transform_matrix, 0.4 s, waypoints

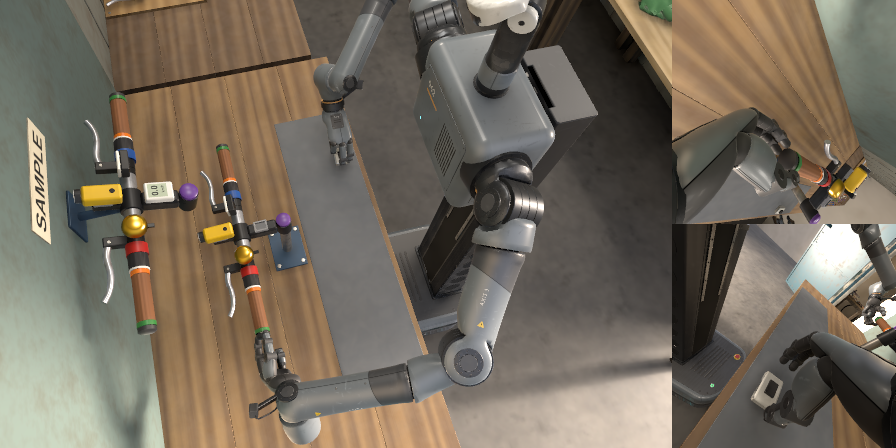R 255 -251 909, 1 0 -100, 0 100 0, 66, tips 17 6 123, 27 88 125, 6 88 125, -13 40 66. L 584 276 1019, 0 -100 4, -26 4 97, 35, tips 17 -21 123, 26 -72 125, 6 -72 125, -14 -43 57. Base. Camera 521 539 2210, -13 -39 -91, -97 25 3
right matrix: -1.000 0.005 0.012 0.255 0.005 1.000 0.001 -0.251 -0.012 0.001 -1.000 0.909; gripper: 0.066; thumb: 0.017 0.006 0.123; index: 0.027 0.088 0.125; middle: 0.006 0.088 0.125; ring: -0.013 0.040 0.066
left matrix: 0.967 -0.255 0.003 0.584 0.014 0.041 -0.999 0.276 0.255 0.966 0.043 1.019; gripper: 0.035; thumb: 0.017 -0.021 0.123; index: 0.026 -0.072 0.125; middle: 0.006 -0.072 0.125; ring: -0.014 -0.043 0.057
base: 0.000 0.000 0.000

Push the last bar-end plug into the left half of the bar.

right matrix: -1.000 0.005 0.011 0.255 0.005 1.000 0.001 -0.251 -0.011 0.001 -1.000 0.909; ring: -0.013 0.040 0.067
left matrix: 0.967 -0.255 0.003 0.584 0.014 0.041 -0.999 0.280 0.255 0.966 0.043 1.019; gripper: 0.037; thumb: 0.017 -0.020 0.123; index: 0.026 -0.074 0.125; middle: 0.006 -0.074 0.125; ring: -0.013 -0.040 0.066
